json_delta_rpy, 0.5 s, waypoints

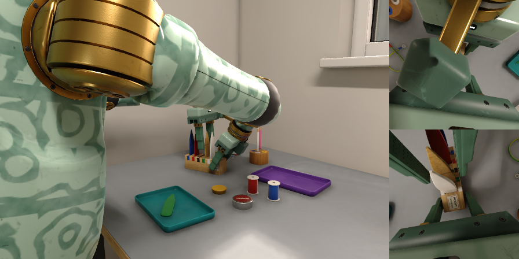R 636 -10 810, -3 54 -84, 100 6 0, 52. L 631 33 869, 0 -9 -100, -100 -5 1, 45. Camera -99 -505 1097, 77 61 -19, 62 -78 -2

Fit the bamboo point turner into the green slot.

{"right": {"position": {"x": 0.3, "y": -1.2, "z": 4.6}, "rotation": {"roll": 0.1, "pitch": 0.0, "yaw": 0.0}, "grip": 0.60}, "left": {"position": {"x": 0.7, "y": -0.2, "z": 89.5}, "rotation": {"roll": 0.4, "pitch": 0.1, "yaw": 0.0}, "grip": 0.44}}
